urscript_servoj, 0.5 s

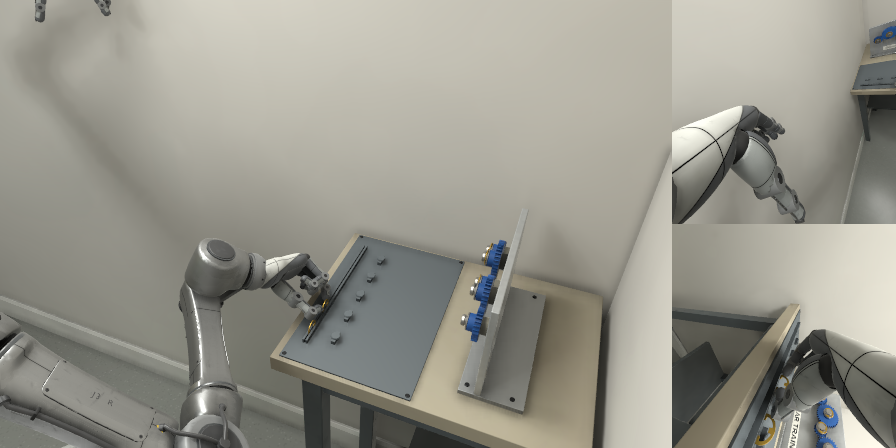R joints 39 39 -63 116 -10 -87 17, 644 -178 17, 51 -63 -58, 78 63 0, 10, tips 17 32 122, 18 69 123, 7 47 74, -11 43 66. L joints 34 99 28 128 110 -106 52, 396 405 450, 0 0 -100, -100 0 0, 104, tips 9 10 133, 25 -112 135, 6 -113 135, -11 -113 131. Torso joints 680. Base. Camera 280 -862 758, 40 71 -58, 87 -49 0
servoj([0.6778, 0.6730, -1.0934, 2.0313, -0.1827, -1.5138, 0.2936]) # right
rq_move(231) # right
set_thumb([0.017, 0.032, 0.122]) # right
set_index([0.018, 0.069, 0.123]) # right
set_middle([0.007, 0.047, 0.074]) # right
set_ring([-0.011, 0.043, 0.066]) # right
servoj([0.6011, 1.7302, 0.4931, 2.2254, 1.9191, -1.8420, 0.8995]) # left
rq_move(0) # left
set_thumb([0.009, 0.010, 0.133]) # left
set_index([0.025, -0.112, 0.135]) # left
set_middle([0.006, -0.113, 0.135]) # left
set_ring([-0.011, -0.113, 0.131]) # left
set_torso([0.680])
set_base([0.000, 0.000, 0.0000])

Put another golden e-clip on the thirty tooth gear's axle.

servoj([0.6918, 0.6765, -1.0778, 2.0534, -0.1610, -1.5359, 0.2768]) # right
rq_move(255) # right
set_thumb([0.017, 0.037, 0.121]) # right
set_index([0.018, 0.064, 0.122]) # right
set_middle([0.007, 0.048, 0.069]) # right
set_ring([-0.011, 0.045, 0.063]) # right
set_base([0.000, 0.000, -0.0001])
